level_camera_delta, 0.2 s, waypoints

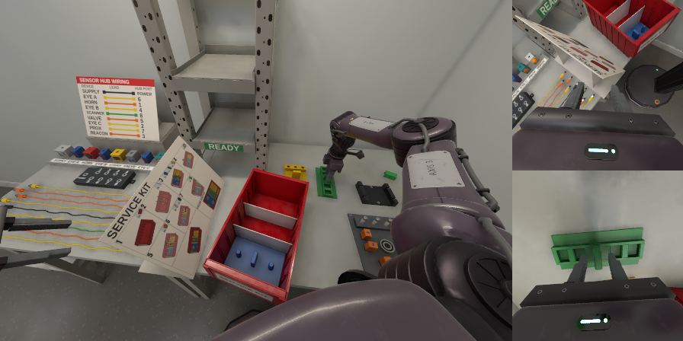R 344 600 564, 0 100 0, -18 0 -98, 40. L -388 339 146, 46 77 45, 46 23 -86, 50. Base. Head -24 45. Camera 645, 0 71 70, 100 0 0

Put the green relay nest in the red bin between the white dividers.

R501514499500500500460 L500500500500500500500 B500500500 E501500
